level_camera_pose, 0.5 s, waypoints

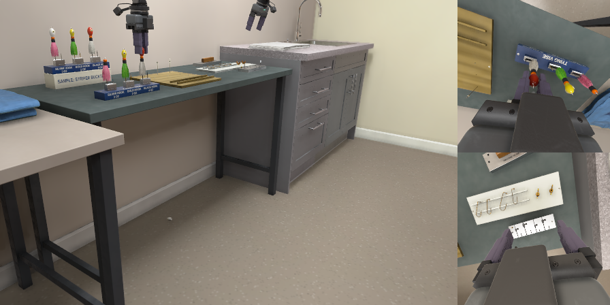R 140 57 2113, -27 94 21, 61 0 80, 94. L -317 129 1384, 0 100 0, -46 0 -89, 20. Base. Camera 1099, 1 35 94, 100 -3 0
R535514778473594521561500580094 L421532596500600500454500411020 B500500500

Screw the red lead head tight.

L421532596500600500400500502000
